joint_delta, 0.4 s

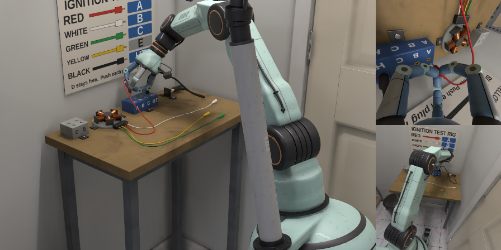R joints 21 24 75 48 70 -101, 612 -47 880, 30 57 -76, 35 68 64, 5, tips 0 -8 130, 11 5 134, -12 4 133. Torso joints 52. Base. Camera -608 1129 1480, 58 -71 -40, -77 -64 1

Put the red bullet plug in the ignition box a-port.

R495514498503489494495t500500501i492497495m508499495 B500500500
